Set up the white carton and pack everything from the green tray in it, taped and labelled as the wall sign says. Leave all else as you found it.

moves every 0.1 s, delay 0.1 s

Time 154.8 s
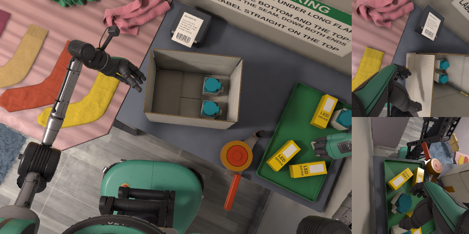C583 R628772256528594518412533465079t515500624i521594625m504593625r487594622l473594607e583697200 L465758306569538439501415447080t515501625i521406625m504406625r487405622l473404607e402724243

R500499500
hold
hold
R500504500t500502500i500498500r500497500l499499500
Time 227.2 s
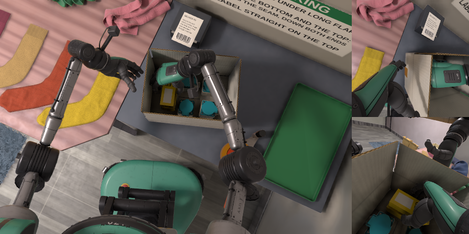C583 R488772303501597474400503507055t515511624i520582625m504580625r488583622l473584609e539712240 L465758306569538439501415447096t515536608i521371607m504370608r488369605l471380589e401723243

Rm500504500 Ll499497496
R499493500m500504501 L496496501504502498500e492500499
R499483500m500504501 L490491502511505496500l499497496e479499498
R499473500 L485488502515508495500e474500496
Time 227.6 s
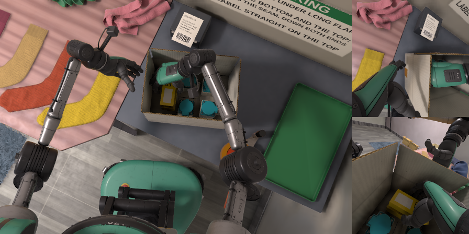C583 R488771303501597474400503507056t515511624i521582625m504583625r488583622l472585609e539712240 L464757306568540439498417444096t515537606i521371607m504370608r488369604l470379588e400723243

R499465499 L485487501516509495500l499497496e478502494
R499463496 L487488501516508495500l499497496
R500462492 L489488501517508494500
R502468485 L490488500517509494500l499497496
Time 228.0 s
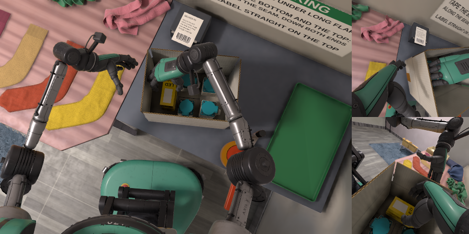C583 R488754301501597475400503507057t515511624i521582625m504585626r488583622l472585609e545708239 L457752307564551442483436425096t515537606i521371607m504370608r488369604l470378587e389724239

R503475478m500499499 L491489500516509495500l499497496
R504484472m500498499 L492489500516508495500l499497496
R504492469 L494489499516508494500
R504497467m500499500 L495490498516508494500
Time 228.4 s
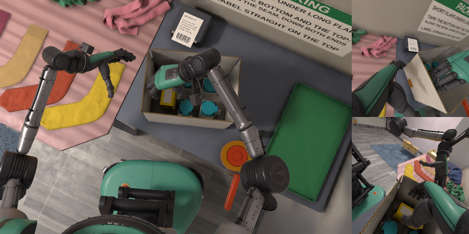C583 R490747290501597475400503507057t515511624i521582625m504583625r488583622l472585609e555709232 L454748307561560448468458415096t515537606i521371607m504370608r488369604l470377586e385726236

R503499467 L496491499516508495500
R503494475 L497491499516509495500
R502485489e509493496 L497491498516509495500
R502477500499500501500 L499492498517508494500
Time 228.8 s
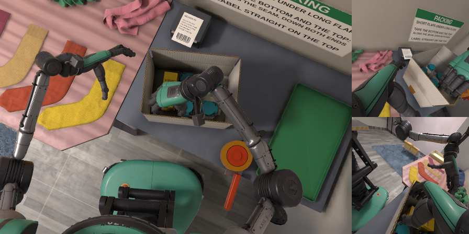C583 R491744280501597475400503507056t515511624i521583625m504583625r488583622l472585609e561709226 L453744307559567455454482413096t515537606i521371607m504370608r488369604l470377586e382728232

R503473506500500502500 L501493498517508494500
R510473508501501503500i500500501 L502493497516509495500
R518473507502502504500 L503493497516509495500
R529477504503503506500 L504493497516508495500
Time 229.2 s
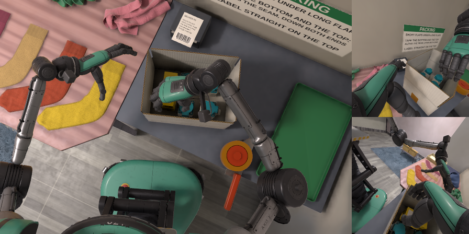C583 R495732283497597476400499508057t515511624i521583626m504583625r488583622l472585609e564706227 L453741306559573465443507418096t515537606i521371607m504370608r488369604l470377586e381730229

R538481501504505508500 L506494497516508495500
R543484500505506509500 L507495497516509495500
R544486500506505509500 L508494497516509494500
R545490500506505510500 L509495497516508494500
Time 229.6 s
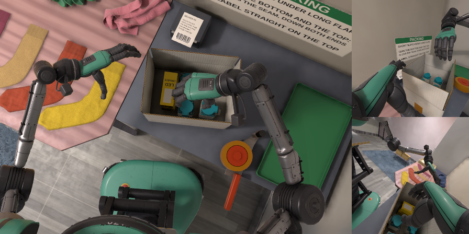C583 R511725283483597484402485515056t515511624i521583626m504583625r488583622l472585609e573703216 L456739306561576476435530431096t515537606i521371607m504370608r488369604l470377586e383732227

R546494502506506511500 L509496497516508495500
R546498503506506511500e515492474 L511497497516509495500
R546502505506506511500 L512497497516509495500
R545508507507506511500 L513498497516509495500
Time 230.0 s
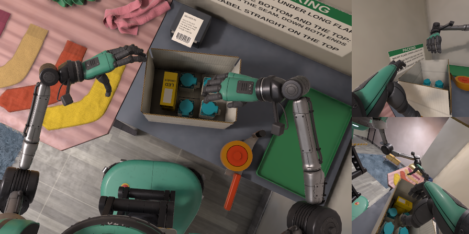C583 R530723285466594495408467521056t515511624i521583626m504583625r488583622l472585609e580700205 L461737305564576486430550449096t515537606i521371607m504370608r488369604l470377586e386733226

R542513508507506511500 L514499497517509495500
R539517510507506512500 L515499497517509495500
R537521512507505512500 L516499498516509494500
R534526514507505512500 L517499498516509494500
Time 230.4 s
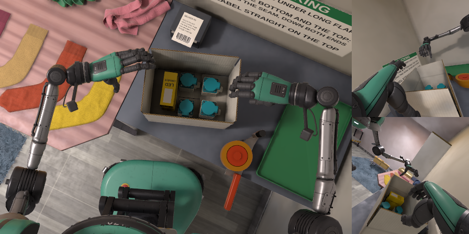C583 R547730290449586509418449524056t515511624i521583626m504583625r488583622l472585609e579704202 L467737304568573495429565473096t515537606i521371607m504370608r488369604l470377586e391734226

R530530516507505511500 L519499498516508495500
R523531517507504510500 L519500498515508495500e506497507
R516529517506502510500 L517501499513507496500e503496509
R510526517505501508500 L514501500512506496500e503496508
